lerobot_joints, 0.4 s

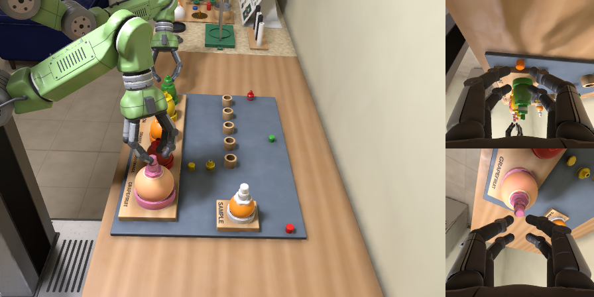R joints -11 -43 81 82 37 -145 30, 420 -214 1042, 18 -30 -94, 87 50 0, 19, tips 18 -17 147, 18 18 147, -18 18 146, -18 -18 147. L joints 39 -21 63 54 95 -152 -141, 396 297 929, 5 -57 -82, 100 8 0, 30, tips 18 23 147, 18 -23 146, -18 -23 147, -18 23 147. Torso joints 806. Base. Camera 519 -843 1604, 6 76 -65, 100 -3 6
{"right_j1.pos": -11.0, "right_j2.pos": -43.1, "right_j3.pos": 81.0, "right_j4.pos": 81.8, "right_j5.pos": 37.3, "right_j6.pos": -144.8, "right_j7.pos": 29.9, "right_grip.pos": 15, "right_thumb_x.pos": 18.2, "right_thumb_y.pos": -17.0, "right_thumb_z.pos": 146.9, "right_index_x.pos": 18.4, "right_index_y.pos": 17.9, "right_index_z.pos": 146.7, "right_middle_x.pos": -18.4, "right_middle_y.pos": 18.3, "right_middle_z.pos": 146.3, "right_ring_x.pos": -18.4, "right_ring_y.pos": -18.0, "right_ring_z.pos": 146.7, "left_j1.pos": 38.7, "left_j2.pos": -20.8, "left_j3.pos": 63.2, "left_j4.pos": 54.4, "left_j5.pos": 95.4, "left_j6.pos": -152.5, "left_j7.pos": -141.2, "left_grip.pos": 24, "left_thumb_x.pos": 18.5, "left_thumb_y.pos": 22.9, "left_thumb_z.pos": 146.8, "left_index_x.pos": 18.4, "left_index_y.pos": -23.0, "left_index_z.pos": 146.3, "left_middle_x.pos": -18.4, "left_middle_y.pos": -22.6, "left_middle_z.pos": 146.8, "left_ring_x.pos": -18.4, "left_ring_y.pos": 22.8, "left_ring_z.pos": 146.7, "t1.pos": 806.1, "forward.pos": 0.0, "left.pos": 0.0, "turn_left.pos": 0.0}

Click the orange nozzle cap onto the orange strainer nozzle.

{"right_j1.pos": -11.0, "right_j2.pos": -43.0, "right_j3.pos": 80.8, "right_j4.pos": 81.8, "right_j5.pos": 37.1, "right_j6.pos": -144.6, "right_j7.pos": 29.8, "right_grip.pos": 2, "right_thumb_x.pos": 18.2, "right_thumb_y.pos": -7.4, "right_thumb_z.pos": 146.9, "right_index_x.pos": 18.4, "right_index_y.pos": 9.9, "right_index_z.pos": 146.7, "right_middle_x.pos": -18.4, "right_middle_y.pos": 11.9, "right_middle_z.pos": 146.3, "right_ring_x.pos": -18.4, "right_ring_y.pos": -10.1, "right_ring_z.pos": 146.7, "left_j1.pos": 38.7, "left_j2.pos": -20.8, "left_j3.pos": 63.2, "left_j4.pos": 54.4, "left_j5.pos": 95.4, "left_j6.pos": -152.5, "left_j7.pos": -141.2, "left_grip.pos": 24, "left_thumb_x.pos": 18.5, "left_thumb_y.pos": 22.5, "left_thumb_z.pos": 146.8, "left_index_x.pos": 18.4, "left_index_y.pos": -23.1, "left_index_z.pos": 146.3, "left_middle_x.pos": -18.4, "left_middle_y.pos": -22.1, "left_middle_z.pos": 146.8, "left_ring_x.pos": -18.4, "left_ring_y.pos": 22.4, "left_ring_z.pos": 146.7, "t1.pos": 806.1, "forward.pos": 0.0, "left.pos": 0.0, "turn_left.pos": 0.0}
